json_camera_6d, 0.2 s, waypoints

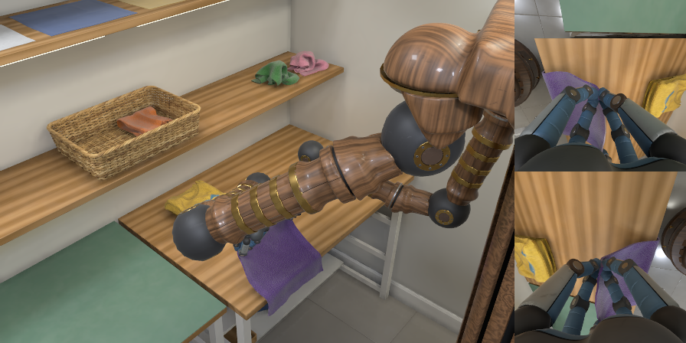R 108 139 1697, -20 68 71, 0 72 -69, 2, tips 0 -9 180, 10 4 179, 0 12 181, -11 -2 183. L -52 235 1560, -20 68 70, -98 -14 -14, 0, tips 0 6 181, 11 -4 178, 2 -13 184, -11 -2 181. Base. Camera 1196, -3 -83 -55
{"right": {"position": [0.108, 0.139, 1.697], "rotation": [0.981, 0.136, 0.141, 0.000, 0.721, -0.693], "gripper": 0.002, "thumb": [0.000, -0.009, 0.180], "index": [0.010, 0.004, 0.179], "middle": [0.000, 0.012, 0.181], "ring": [-0.011, -0.002, 0.183]}, "left": {"position": [-0.052, 0.235, 1.560], "rotation": [0.001, 0.719, -0.695, -0.980, -0.136, -0.142], "gripper": 0.000, "thumb": [0.000, 0.006, 0.181], "index": [0.011, -0.004, 0.178], "middle": [0.002, -0.013, 0.184], "ring": [-0.011, -0.002, 0.181]}, "base": [0.000, 0.000, 0.000]}

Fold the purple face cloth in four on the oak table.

{"right": {"position": [0.099, 0.144, 1.713], "rotation": [0.983, 0.129, 0.134, 0.002, 0.715, -0.699], "gripper": 0.000, "thumb": [0.000, 0.025, 0.155], "index": [-0.033, 0.000, 0.141], "middle": [0.000, -0.037, 0.139], "ring": [0.039, 0.000, 0.138]}, "left": {"position": [-0.061, 0.242, 1.575], "rotation": [0.003, 0.712, -0.702, -0.982, -0.129, -0.135], "gripper": 0.000, "thumb": [0.000, -0.031, 0.154], "index": [-0.030, 0.000, 0.143], "middle": [0.000, 0.041, 0.139], "ring": [0.037, 0.000, 0.139]}, "base": [0.000, 0.000, 0.000]}
